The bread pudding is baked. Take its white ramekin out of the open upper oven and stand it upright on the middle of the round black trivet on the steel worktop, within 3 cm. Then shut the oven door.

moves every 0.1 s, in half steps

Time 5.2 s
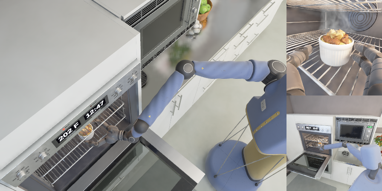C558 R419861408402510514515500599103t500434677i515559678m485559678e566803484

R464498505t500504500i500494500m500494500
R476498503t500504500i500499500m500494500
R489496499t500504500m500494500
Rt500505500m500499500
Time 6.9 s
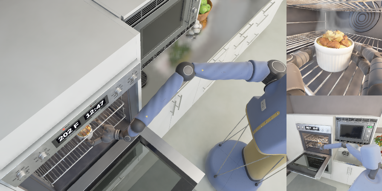C558 R414860409402510514514500599085t500445676i515553678m485552678e566804482

R503480497
hold
R504492499
hold
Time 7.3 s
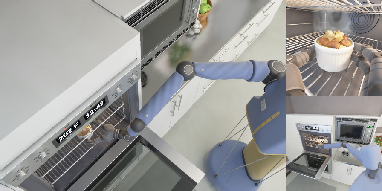C558 R414858409402510514514500599085t500445676i515553678m485552678e566803482

hold
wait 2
R506494497
R507492496
hold
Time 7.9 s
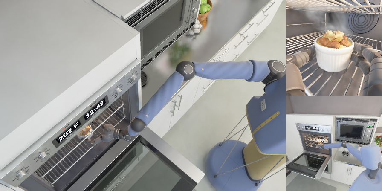C558 R415858409402510514514500599085t500445676i515553678m485552678e566803482

hold
hold
R521496487
R541496477
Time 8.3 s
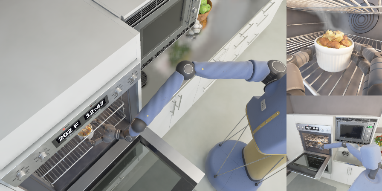C558 R417858407402511514514500599085t500445676i515553678m485552678e566802482

R560494465
R573494458
R585494451500504500500
R592496450500506500500
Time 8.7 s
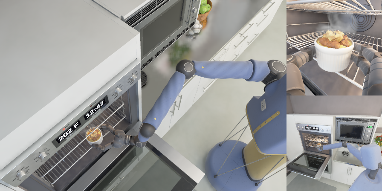C558 R434857398402511515515500599085t500445676i515553678m485552678e566802484

R598502460e494542505
R603508477e492552524
R603514501e494556541
R601520519501500501500
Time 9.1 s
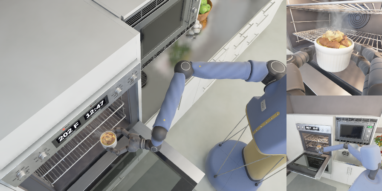C558 R456860395402511515515500599085t500445676i515553678m485552678e565812491

R597524533501498501500
R596528540500496500500
R593528546499494501500
R594530550500494503500
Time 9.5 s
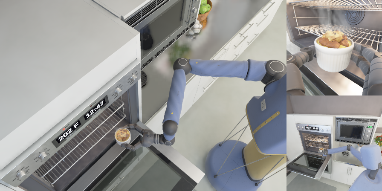C558 R476866404401511511511500599085t500445676i515553678m485552678e566826508

R591528553501496501500
R589528554501496501500
R588526558501496501500e527558584
R586522562500496500500e528550588
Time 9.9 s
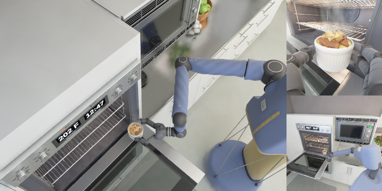C558 R495872417401511507507499600085t500445676i515553678m485552678e571843526

R583522568500496500500
R581520569
R576518572
R570516577
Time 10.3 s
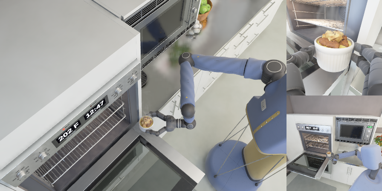C558 R511877433401511505505500600085t500445676i515553678m485552678e580855545

R562512584500502503500
R553512589500504503500e545496583
R540512596500508500500e549500585
R529512601500512500500e551504581
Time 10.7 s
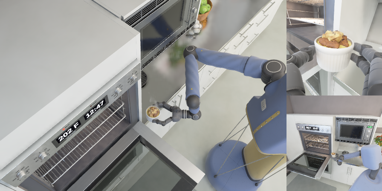C558 R522880453401511508508500600085t500445676i515553678m485552678e590857563

R513512601500516500500e550502573
R500510602501518501500e545498565
R492510602501520501500e545500559
R484508598500522500500e543500553
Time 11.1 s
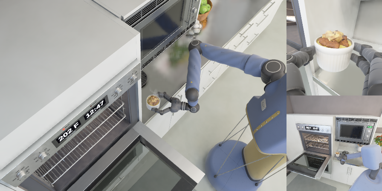C558 R521884476403510521522500598085t500445676i515553678m485552678e600858578

R478510595500524500500e537500544
R475512595500524500500
R472512595501524501500
R470512595501526501500
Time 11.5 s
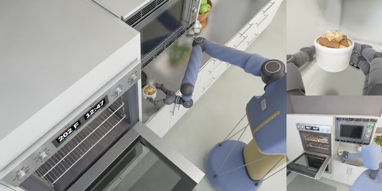C558 R515887496407510537537500593085t500445676i515553678m485552678e609859586

R468514593500526500500
R470516592500526500500
R468516593501526501500
R466518590501524501500e512494513
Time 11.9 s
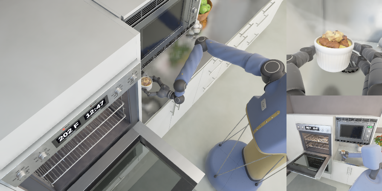C558 R507892521418510556556500583085t500445676i515553678m485552678e614862591

R464520589500524500500e508492512
R463522587500522500500e507496507
R462522583500518500500e501492504
R461520573500516500500e494486500
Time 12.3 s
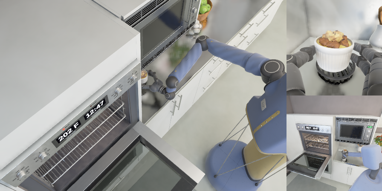C558 R500897538426510567567500574085t500445676i515553678m485552678e616861592

R465516556500510500500e489480497
R473512535500504500500e486474496
R488502516e490482498
R497496503e494492497
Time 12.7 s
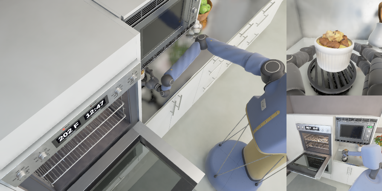C558 R493900548430510571571500570085t500445676i515553678m485552678e614858592

R502494496500500500500e496496498
Re496496498
R503496497
R501496499
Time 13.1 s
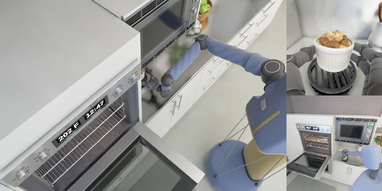C558 R493901548430511571571500570085t500445676i515553678m485552678e614858592

R495504507
R489514515
R486526518
R486534515
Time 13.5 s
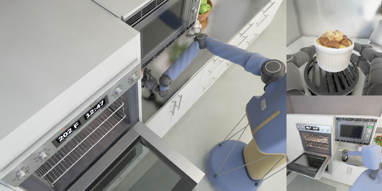C558 R490906552430510571571500570085t500445676i515553678m485552678e612855591

R492534510
R498528504
R503520500
R503512497
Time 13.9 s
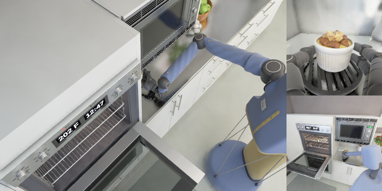C558 R489912553430510571571500570085t500445676i515553678m485552678e609853589

R503504497
hold
hold
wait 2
R502494496
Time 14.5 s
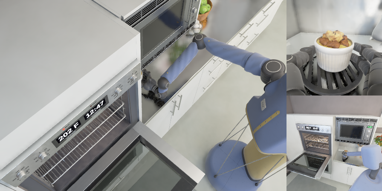C558 R489913553430510571571500570085t500445676i515553678m485552678e609853589

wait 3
Rt500514499i500489499m500488499
Rt500501500i500499500m500499500
Rt500498500i500502500m500501500
R503492497t500498500i500503500m500503500
